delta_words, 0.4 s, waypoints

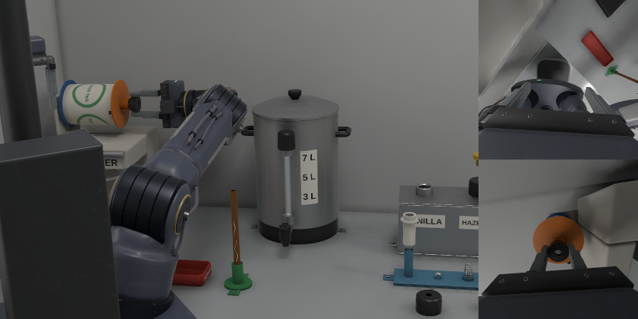R -275 417 1860, -98 0 22, -1 100 -5, 39. L -409 297 1348, 0 100 0, 90 0 43, 110. Base. Camera 732, -1 29 96, 100 5 0

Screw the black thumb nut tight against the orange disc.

R right 0 tipnear 50 tipleft 12 close 6 L right 0 tipaway 0 B500500500
